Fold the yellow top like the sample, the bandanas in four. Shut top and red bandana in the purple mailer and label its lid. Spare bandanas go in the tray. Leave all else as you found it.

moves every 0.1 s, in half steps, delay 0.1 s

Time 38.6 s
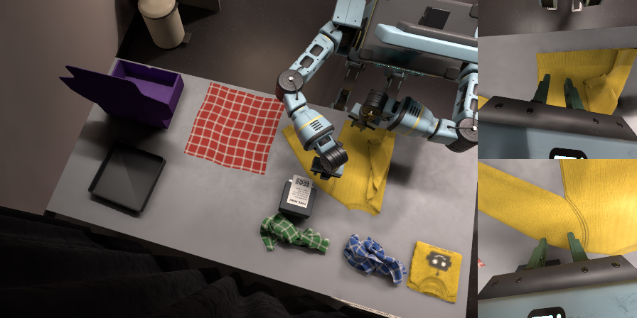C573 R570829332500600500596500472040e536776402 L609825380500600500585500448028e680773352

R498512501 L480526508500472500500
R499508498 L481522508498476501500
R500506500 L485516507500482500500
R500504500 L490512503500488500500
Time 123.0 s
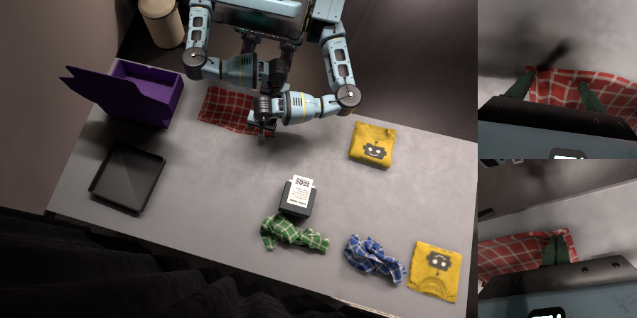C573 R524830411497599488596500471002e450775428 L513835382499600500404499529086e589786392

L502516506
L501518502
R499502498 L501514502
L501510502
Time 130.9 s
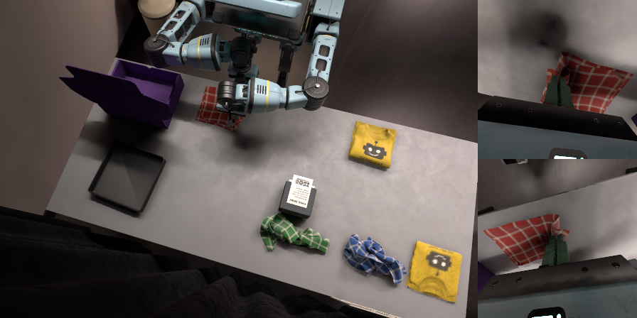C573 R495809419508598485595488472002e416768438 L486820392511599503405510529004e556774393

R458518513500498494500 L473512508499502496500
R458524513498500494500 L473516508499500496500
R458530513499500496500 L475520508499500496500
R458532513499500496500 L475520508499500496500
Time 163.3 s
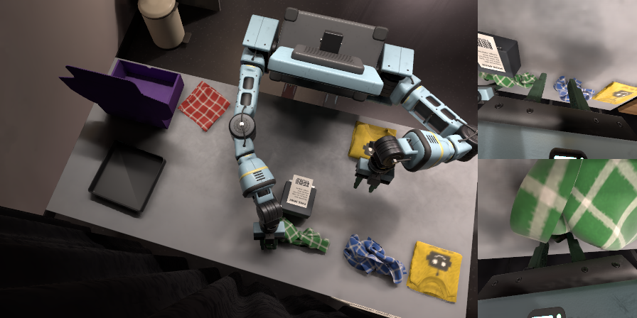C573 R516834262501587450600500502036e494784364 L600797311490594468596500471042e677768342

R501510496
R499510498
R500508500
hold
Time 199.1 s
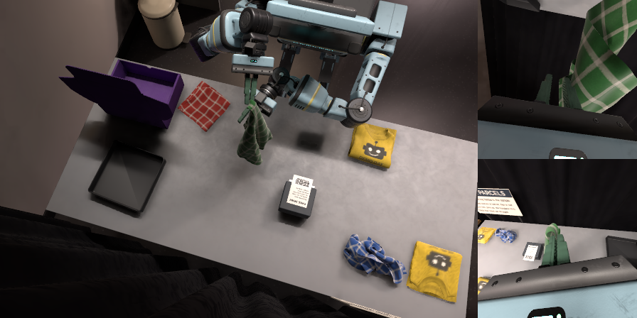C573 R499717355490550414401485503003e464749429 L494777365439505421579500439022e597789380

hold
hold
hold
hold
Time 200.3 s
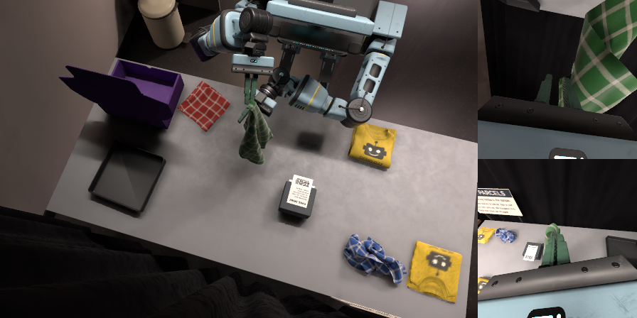C573 R499717355490550414401485503003e464749429 L494777365439505421579500439022e597789380

hold
hold
hold
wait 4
L501500498499498498500
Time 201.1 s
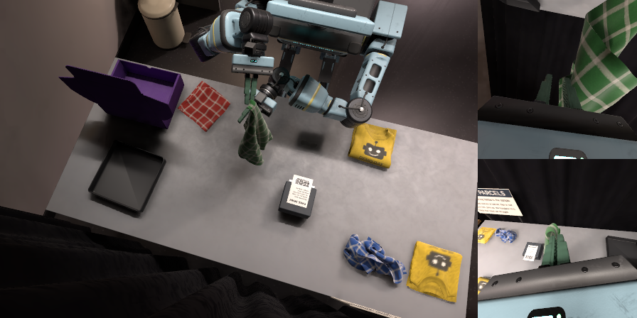C573 R499717355490550414401485503003e464749429 L494777365439505421579500439022e597789380

L503500495499494498505
L505498494500490500500
L505498494500488500503
L504498493500488500500
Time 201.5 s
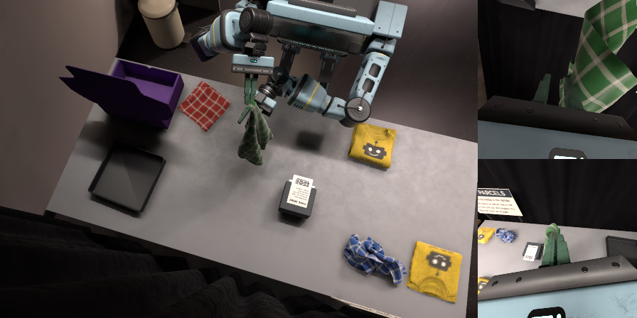C573 R499717355490550414401485503003e464749429 L495777364443506418582500443030e596789381

L503500491500488500500
L504500493500488500500
L503500497500492500500
L501500498500496500500
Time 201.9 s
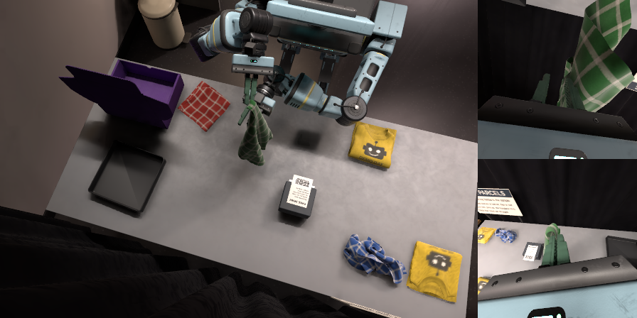C573 R499717355490550414401485503003e464749429 L496777362451506413587500451030e593788382

L501500498500498500503
L500500500500498500503
hold
hold
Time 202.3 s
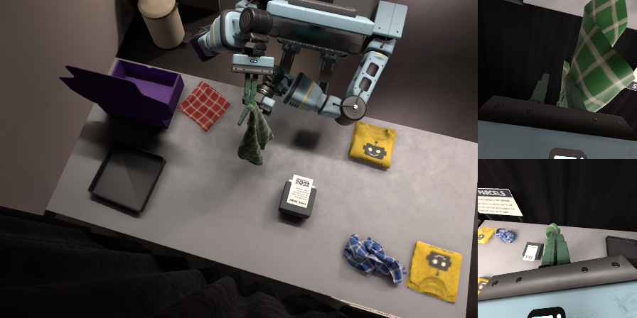C573 R499717355490550414401485503003e464749429 L496777362452506412588500452033e592788383

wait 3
L501500498500502500495
L502502493500502500488
L503504491
L503504491498500501488
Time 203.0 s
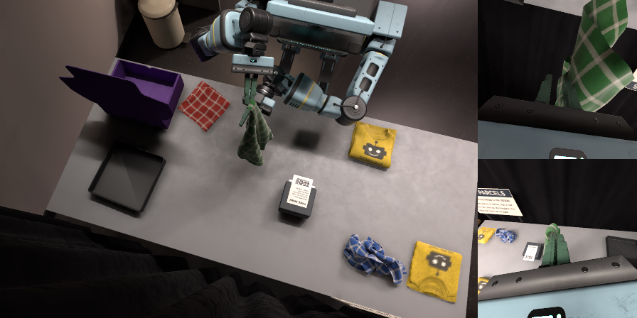C573 R499717355490550414401485503003e464749429 L496777362451506413587500451021e593788382

L504502493
L506500492500500500495
L507500494
L507500496
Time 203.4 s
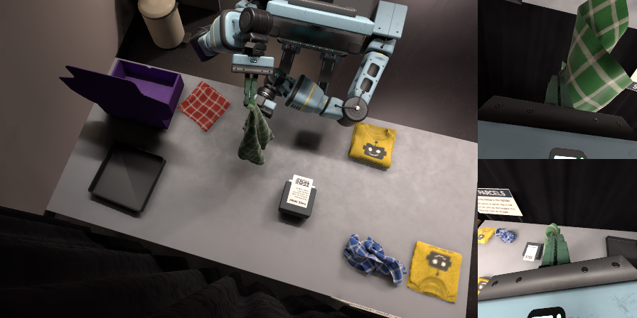C573 R499717355490550414401485503003e464749429 L497777360451505413587500451002e594789382

hold
L501500498
hold
hold
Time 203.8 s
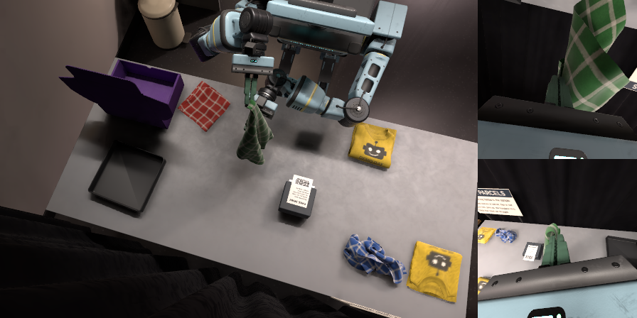C573 R499717355490550414401485503003e464749429 L498777359451505413587500451002e595789381

hold
R500500500499500502500 L504498507499500496500e505490496
R499502502499498504500 L510496514498502492500e507488496
R497502503500496508500 L517494522497506489500e516484491
R497504505501494510500 L523492529496508487500
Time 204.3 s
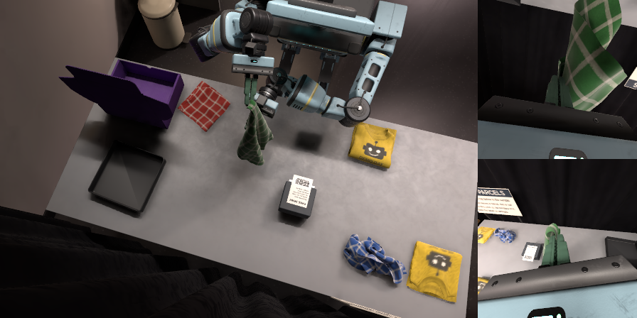C573 R499717355489550414401483503003e463749430 L499777360451506413587497451002e596788381

R497504505500492515500 L529490533497508482500
R498504507501490516500 L533486534496510478500
R496508507501490516500 L536486529494512475500
R496510507501490516500 L536484523493510475500
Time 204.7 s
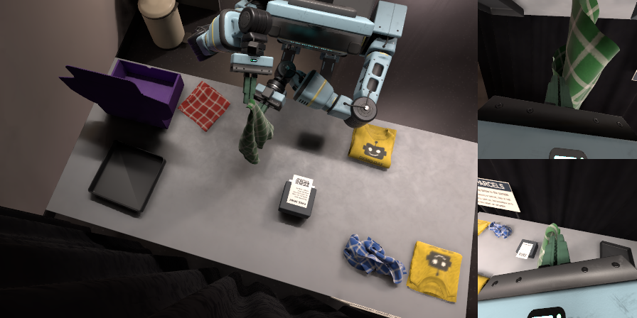C573 R499718356489549413404474497003e462749431 L505775367446510416582484446002e601784378

R495508506501490516500 L536484516491508476500
R494508508499490517500 L538482509489508476500e537462491
R494510508499492519500 L543482504489506476500e541458492
R494512508499492519500 L545480503487506477500
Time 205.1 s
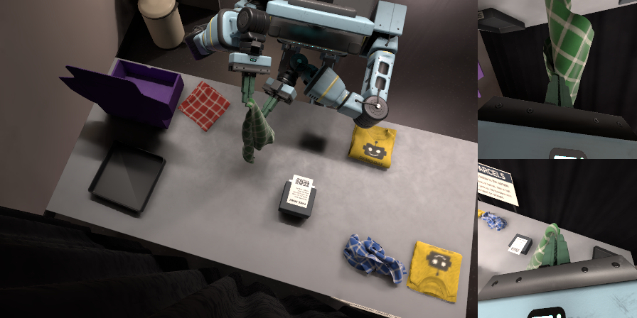C573 R497719358490547413408461490003e458751432 L513771371443515419574466442002e609777376

R492512509501490518500 L548480500487506477500
R493512511501490516500 L549480498489506476500
R495512510499490517500 L549478496489506476500
R497512509499490519500 L548478494487506477500
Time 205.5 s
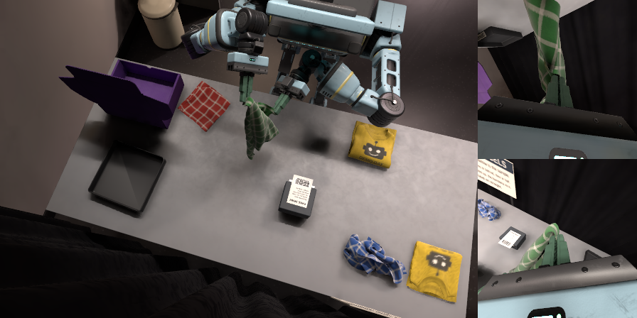C573 R496722360489546412415449484003e455752435 L523767371442517420564448443002e619770375

R497514509499490519500 L547480490487506477500e557466504
R497516509499492519500 L544478487487506477500
R497518509500490521500 L542478486489506476500
R499516511501488523500 L539478484489504476500
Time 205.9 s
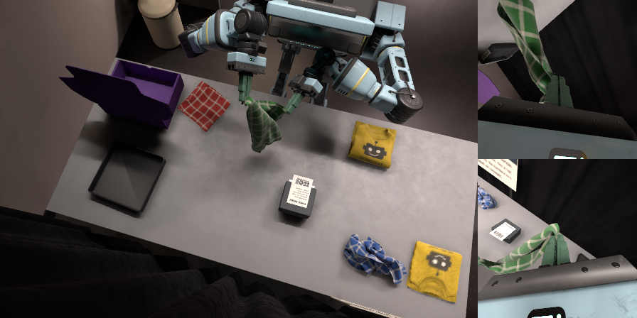C573 R495725362489544411425438479003e452754437 L534763369442520421551433446002e631764375

R500520513501488523500 L539480484489502476500
R502522512499488523500 L537478485489502476500
R502524512499488523500 L537478483491502476500
R502524514499488525500 L536476481491502476500e540472515
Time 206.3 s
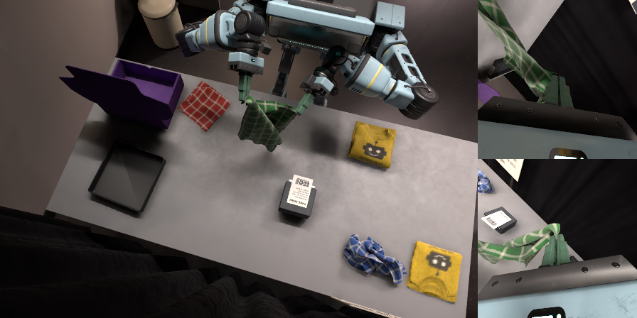C573 R495729364490542410439426473003e448757440 L542758366444523421536421451002e641758377

R502524514499488525500 L538478480489502476500e543474517
R503526516499488523500 L538478480489502476500e543478517
R503526516499488523500 L537480478489502476500
R502526514499488525500 L539480478489504476500
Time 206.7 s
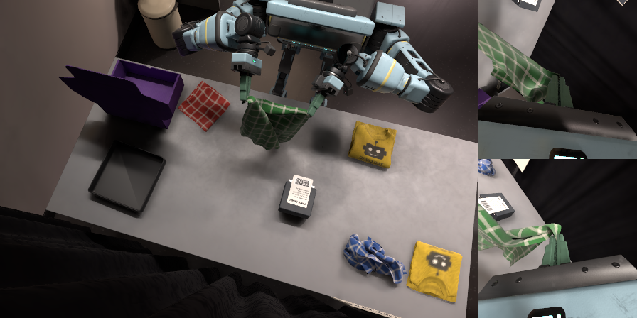C573 R496735367490539408456416469003e444759443 L550753362447527420520412457002e650753380

R504526513501490525500 L541482477491504476500
R504524513501490525500 L544482479491502476500
R504522513499488523500 L544484479491502476500
R502522514499488523500 L544486479491502478500
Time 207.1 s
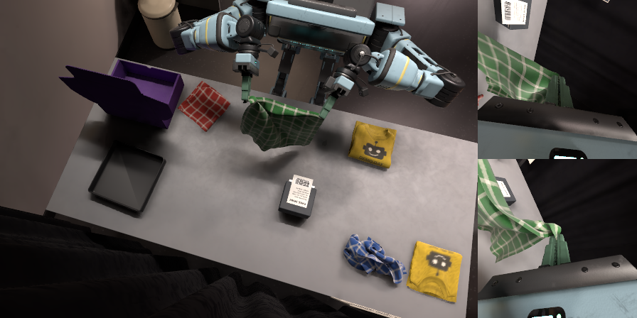C573 R496740370491537408476409466003e441761446 L559749357450530419503407464002e658751384

R503520511498490521500 L540488480492502481500
R505518509499492517500 L535490483495502483500
R502512508500494513500 L527492486496502487500e523494514
R500508506500496508500 L518494490497502490500
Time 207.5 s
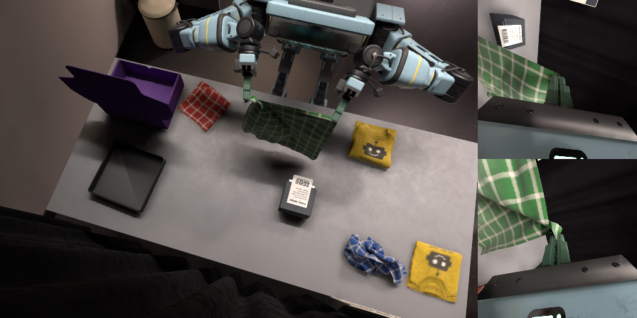C573 R497744373492534406493406466003e439764449 L568746353454533418488406469002e665751387

L509498495
hold
L502500499
R500500500
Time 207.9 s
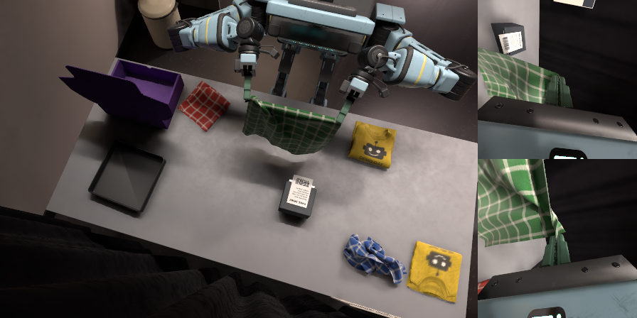C573 R497745374493534406497406466003e438764450 L570746352454534418484406470002e668750389

hold
hold
hold
hold
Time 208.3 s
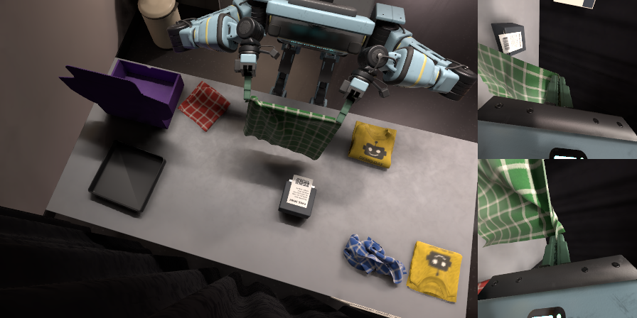C573 R497746374493534406497406466003e438764450 L570746352454534418484406470002e668750389

hold
hold
hold
hold
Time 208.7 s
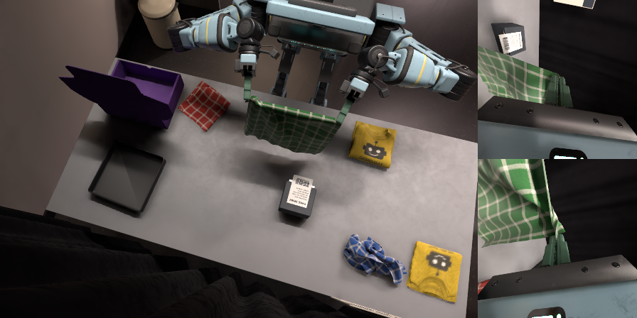C573 R497745374493534406497406466003e438764450 L570746352455534418484406470002e668750389

hold
hold
hold
hold
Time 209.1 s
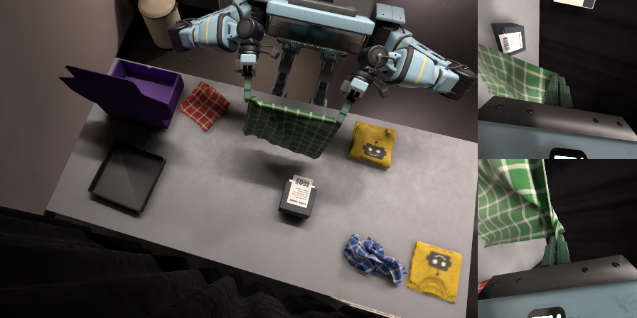C573 R497745374493534406497406466003e438764450 L570746352455534418484406470002e668750389

hold
hold
hold
hold
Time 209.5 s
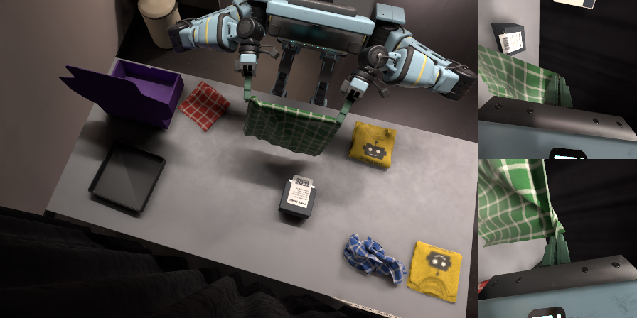C573 R497745374493534406497406466003e438764450 L570746352455534418484406470002e668750389

hold
hold
hold
hold
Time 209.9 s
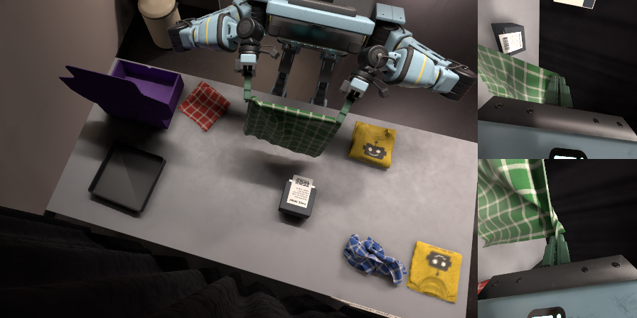C573 R497745374493534406497406466003e438764450 L570746352455534418484406470002e668750389

R497504490501502502500 L497500489501498498500
R494510479502504501500 L496500478
R491518469506504500500 L493504469503496497500
R492524467508504500500 L492506465507494496500
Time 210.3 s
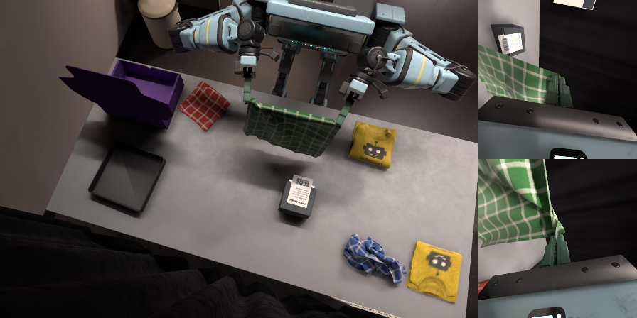C573 R497746372491535407497406465003e439764449 L570745350456535418483406469002e667750388

R493534471510506499500 L491510471509494495500
R496542478510508499500 L494514481509494495500
R503548497512508498500 L501522498513492494500
R510550514516508497500 L506528515515492494500
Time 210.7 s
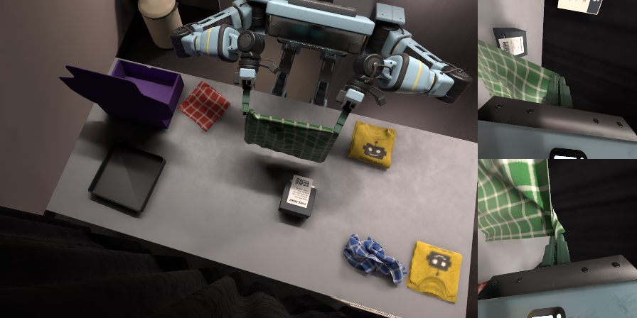C573 R495753365488542410495409459003e441766445 L568748344460541418482409463002e662750386

R512546528518506497500e505494496 L509530531516494491500
R513540538518506497500e504490499 L511530538516494491500
R512532548520506496500e507492496 L514526548517494493500
R516526554520506496500e507490494 L516526554517494493500e500484508
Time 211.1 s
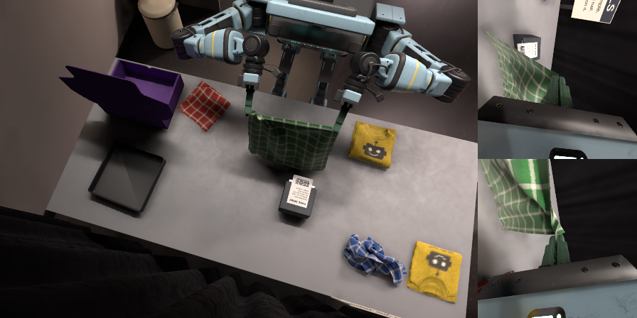C573 R498763370484553416490415448003e442766444 L570754349467553422479415452002e661749386

R516526554520506498500e504482499 L516526554519494492500
R515528550520506498500e500472506 L517528549519494492500
R511536545524506495500e498468513 L513534544522494491500
R510538539525506493500e498472513 L512538540524494491500
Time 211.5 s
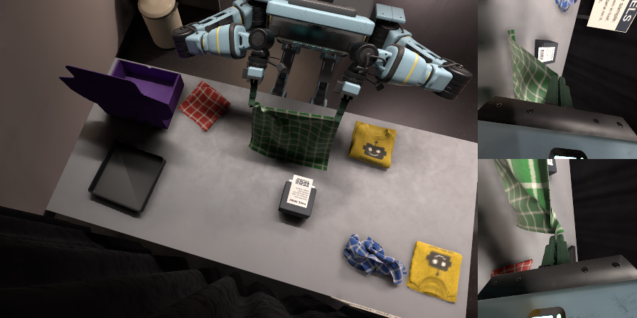C573 R501769382483564425486423437003e443762444 L573760360473564428477423440002e661746387

R509542537525504493500e499480511 L511542536524496491500
R510544534525504494500e500484506 L513544536524496491500
R510544533525506494500e502488501 L512546534524494491500
R510546533525506494500e504492499 L510546534525494493500
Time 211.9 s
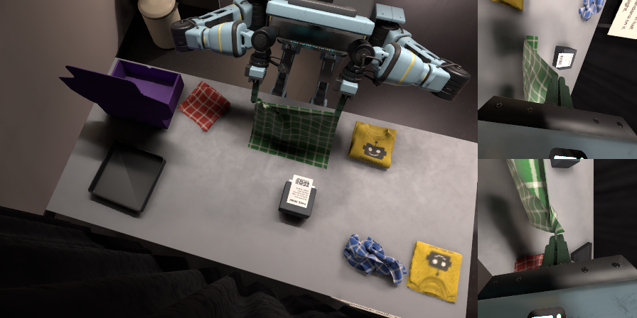C573 R504778390484578439480437425003e442757446 L576769369480577440475437427002e659746387

R510544534525504493500e499492504 L510544534525496493500
R510542534525502493500e501498502 L512542534524498491500
R508540535525500493500e500506500 L512540534524498491500
R508540535525500493500 L510540534527500492500
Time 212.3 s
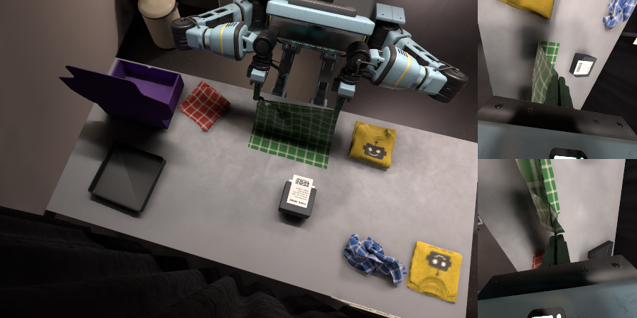C573 R506788397486588455475453416002e443756447 L578778376487588454474452416002e658748385

R508540535525500493500 L510538534527500492500
R510540534527500494500 L512538534525500493500
R510536534525500494500 L512538534525500493500
R510534533523500493500 L510534533523500493500
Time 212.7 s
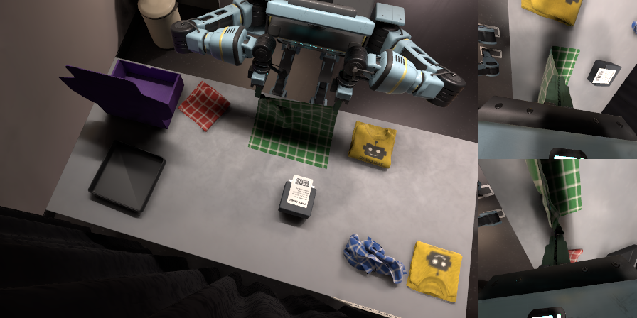C573 R508796405491596472473471408002e442760446 L580787384492596472472471408002e658752384

R507532529521500494495 L509530529521500494500
R505526524517500495500 L507526523517500495500
R505518517513500496500 L507520517513500496500
R503514511510500497500 L505512511509500495500
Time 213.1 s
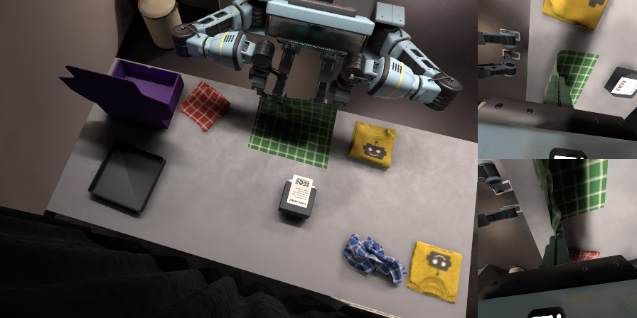C573 R510803411496599487472486405002e442764445 L582794390496599487472486405002e657755382

R502508506 L502506506
L501502502502500499500
hold
hold
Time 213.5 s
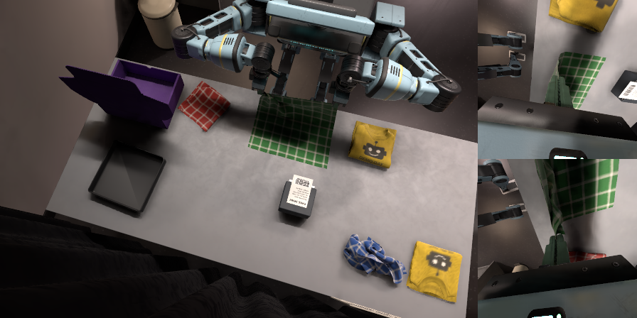C573 R511805412497600491472491404002e442765445 L582795391498600491471491405002e657756382

hold
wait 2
R499500496504500501500 L500502494504500499500
R498502488508500498500 L500504485506500498500
R501506481510502497500 L499510475510500497500
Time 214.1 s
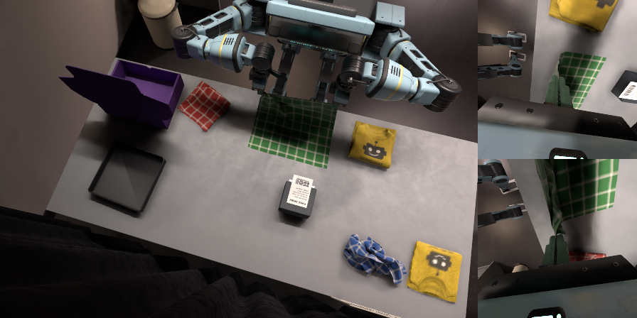C573 R511805412497600492472492404002e442765444 L582795391498600492471492405002e657757382

R503508474511500497500 L499512467511500497500
R503510468513500496500 L499516461513500496500e494512495
R500512465517500495500 L497520455517500495500
R499516463519500494500 L496522453517500495500
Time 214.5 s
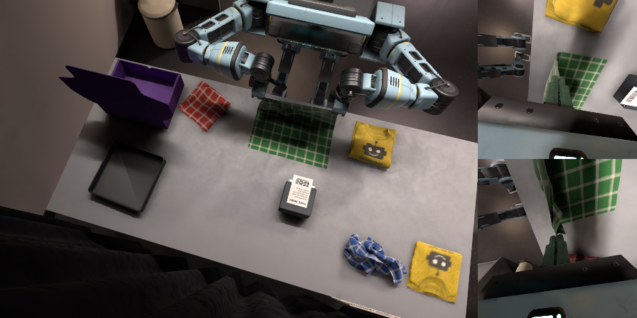C573 R511806407500600501471501404002e444767441 L582798384500600501471501404002e657760381

R499518463517500495500 L496524453517500495500
R501518462513500496500 L496526453515500495500
R501520462511500497500e520508477 L497528455511500497500
R499522463510500499500e519506480 L497530455510500497500
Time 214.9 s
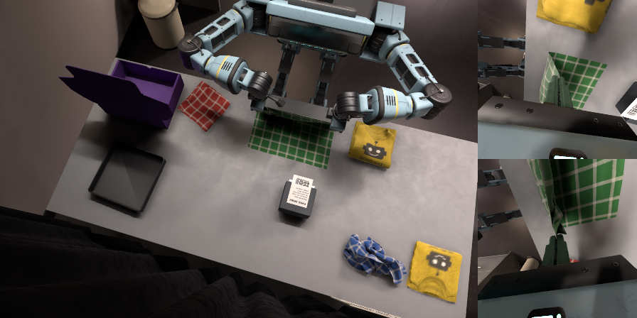C573 R511810399504599514472514405002e448771436 L581803374504599514471514405002e653765378

R498524465510500497500 L497532455510500497500
R498526465510500497500 L495534456508500498500
R498530465510500497500 L496538457507500496500
R498530465508500498500 L496536459507500496500
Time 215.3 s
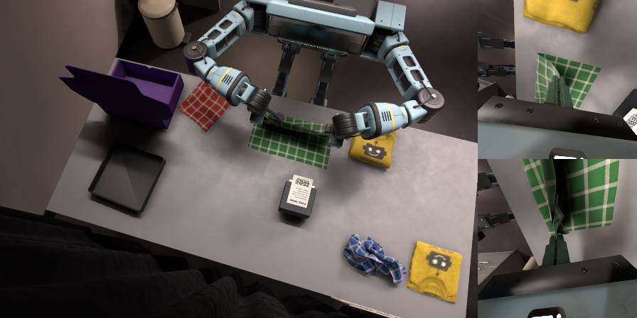C573 R511815391506597522472523407002e452773431 L581810364506598521472522407002e649769377

R499530469508500498500 L495536462510500497500
R498528473506500498500 L496534466508500498500
R498526478506500498500 L498530471506500498500e480508496
R499518482504500499500 L498522480504500499500
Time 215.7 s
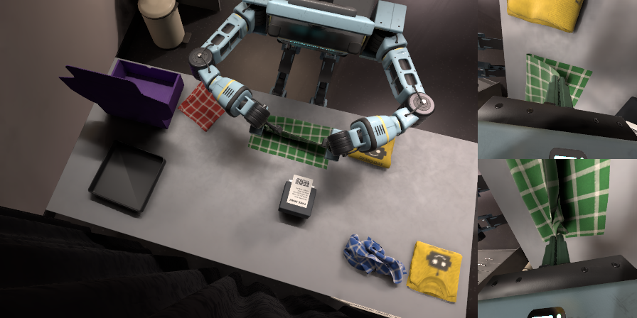C573 R510822384508596528472529408002e456777427 L580818356509596528472529408002e643773375

R500512487504500499500 L498514486502500499500
R500506494 L498508494
L499504498
hold
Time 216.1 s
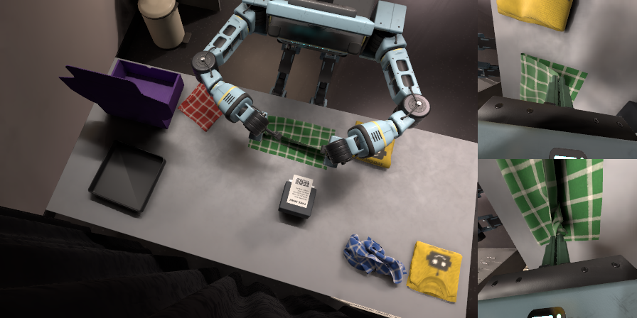C573 R510825381509595530473532409002e459779426 L580822353509595530473531409002e641774374

hold
R496502501500500500511
R492504500498500501529
R488502502494500502500
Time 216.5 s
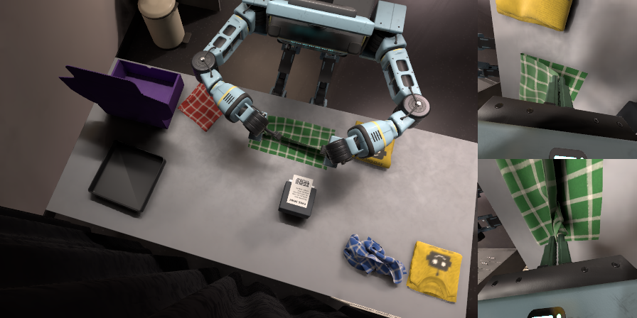C573 R509825381509595530473531409012e458779426 L580822353509595529473531409002e641774374

R487498500490500503526
R485490498485500505500
R487484498481500506510
R489482497481502506500
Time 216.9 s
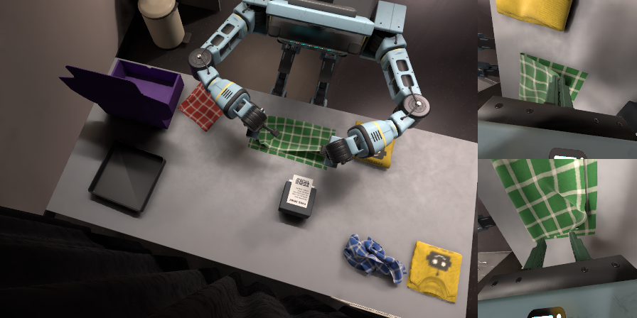C573 R507824381506598521472522407053e455778428 L580822353509595529473531409002e641774375

R491484498486500502500
R494492500494500500500
R498498499498500501500
hold
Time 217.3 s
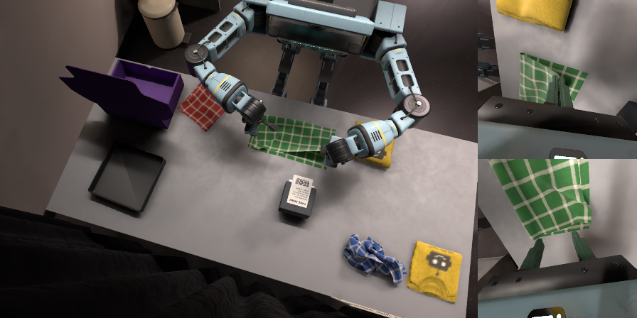C573 R505821381504599513471514405055e452776431 L580822353509595529473531409002e641774375

hold
L499502496502500499500
L500506492
L498512486502500499500
